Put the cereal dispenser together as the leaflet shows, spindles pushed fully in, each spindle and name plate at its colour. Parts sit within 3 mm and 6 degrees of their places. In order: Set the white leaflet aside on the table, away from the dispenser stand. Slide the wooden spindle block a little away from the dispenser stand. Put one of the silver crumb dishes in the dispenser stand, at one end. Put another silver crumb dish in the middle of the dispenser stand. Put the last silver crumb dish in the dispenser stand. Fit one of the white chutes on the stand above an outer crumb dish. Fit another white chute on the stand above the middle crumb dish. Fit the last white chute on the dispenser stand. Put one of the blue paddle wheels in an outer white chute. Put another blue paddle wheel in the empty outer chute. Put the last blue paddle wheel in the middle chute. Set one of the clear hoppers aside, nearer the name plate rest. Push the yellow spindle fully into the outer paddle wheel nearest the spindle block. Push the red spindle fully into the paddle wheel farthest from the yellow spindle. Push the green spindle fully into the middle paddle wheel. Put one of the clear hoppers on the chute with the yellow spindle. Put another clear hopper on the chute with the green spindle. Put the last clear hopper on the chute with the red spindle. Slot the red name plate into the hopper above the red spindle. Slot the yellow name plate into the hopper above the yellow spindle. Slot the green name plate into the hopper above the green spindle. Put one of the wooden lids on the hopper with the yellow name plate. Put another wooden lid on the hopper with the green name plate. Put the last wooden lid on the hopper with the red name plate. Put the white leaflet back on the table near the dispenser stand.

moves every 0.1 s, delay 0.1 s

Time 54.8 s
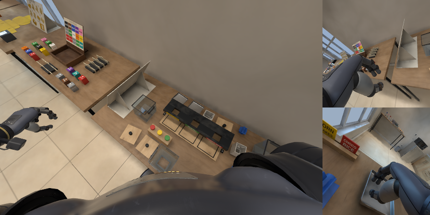C559 R635705222513599489577483438020t515529625i523564626m506564625r490541566l479539560e588603193 L383612299500597526499526403022t515472624i524435625m507435625r490460566l478461559e370551186

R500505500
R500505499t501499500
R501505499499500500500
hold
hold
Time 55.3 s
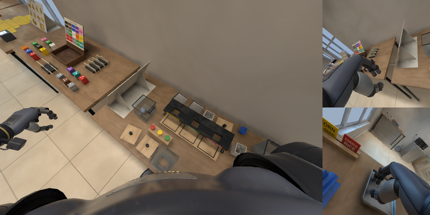C559 R635706222513599490577483438018t514531624i523564626m506564625r490541566l479539560e588604194 L384612299500597526499526403022t515472624i524435625m507435625r490460566l478461559e370551186

R497501499t502497501
R491497500
R484491501
R478486502t500499501
R476484502500500499500t499501500
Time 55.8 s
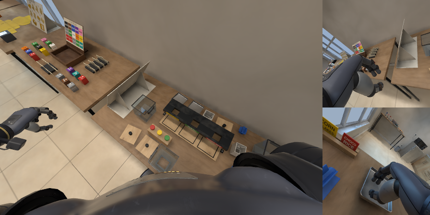C559 R629703223513599489577483438021t516528624i523564626m506564625r490541566l479539560e586603192 L383611299500597526499526403022t515472624i524435625m507435625r490460566l478461559e369551186

R478485502e494493490
R484489501
R491493501
R495497500
R498499500
